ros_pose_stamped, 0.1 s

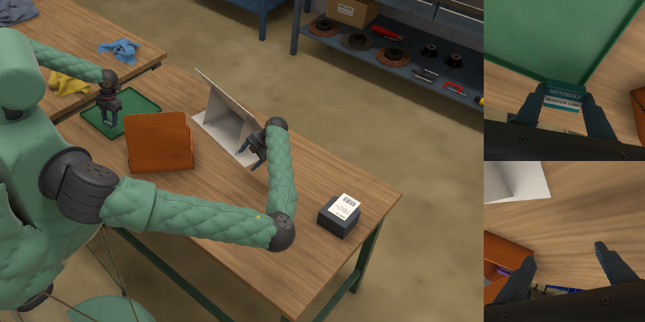R 776 -172 896, -29 42 -86, -19 -91 -38, 80. L 573 468 857, -20 -3 -98, 19 -98 0, 48. Base. Camera -254 -1037 2251, 53 46 -71, 66 -75 1
right_pose: {position: {x: 0.7756, y: -0.1719, z: 0.8962}, orientation: {x: -0.963, y: 0.062, z: 0.162, w: 0.207}}
right_gripper: {position: 0.0799}
left_pose: {position: {x: 0.5727, y: 0.4682, z: 0.8568}, orientation: {x: 0.990, y: 0.094, z: -0.102, w: 0.008}}
left_gripper: {position: 0.0482}
base: {forward: 0.0000, left: 0.0000, turn_left: 0.000}

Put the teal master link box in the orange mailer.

right_pose: {position: {x: 0.7761, y: -0.1723, z: 0.8957}, orientation: {x: -0.963, y: 0.062, z: 0.162, w: 0.207}}
left_pose: {position: {x: 0.5867, y: 0.4286, z: 0.8843}, orientation: {x: 0.984, y: 0.146, z: -0.106, w: 0.012}}
left_gripper: {position: 0.0389}
base: {forward: -0.0001, left: 0.0000, turn_left: 0.001}
